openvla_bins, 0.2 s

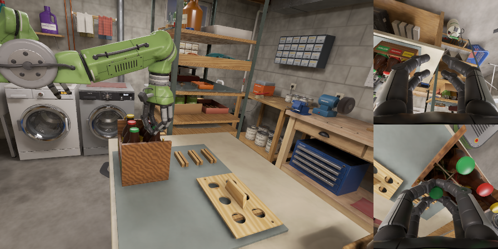R -101 16 637, -11 93 35, -91 -24 34, 0, tips 19 -5 146, 18 6 146, -18 6 147, -18 -5 147. L -482 -124 743, 31 82 48, -56 -25 79, 23, tips 19 20 146, 18 -20 147, -18 -20 146, -18 20 146. Base. Camera 431, 11 -93 -34

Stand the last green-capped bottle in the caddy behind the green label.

127 131 129 128 128 128 0 128 128 128 128 128 128 128 128 128 128 128 128 128 128 128 128 128 128 47 128 128 128 128 128 128 128 128 128 128 128 128 128 128 128
